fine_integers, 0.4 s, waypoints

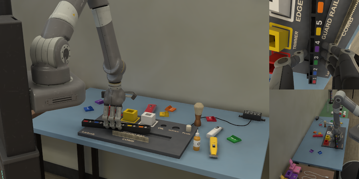R 374 130 50, 0 1 -100, -66 -75 0, 44, tips 0 -35 176, 30 33 178, 0 32 178, -30 32 178. Base. Camera -233 -1195 732, 45 83 -33, 88 -47 0
37387,12996,4998,-29364,11014,24,4382,0,-3473,17582,3034,3251,17809,0,3239,17813,-3034,3248,17813,0,0,0

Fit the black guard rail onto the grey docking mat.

37403,12993,5021,-29355,11019,23,3505,0,-2994,17532,3034,2807,17758,0,2795,17763,-3034,2804,17762,15,0,-2
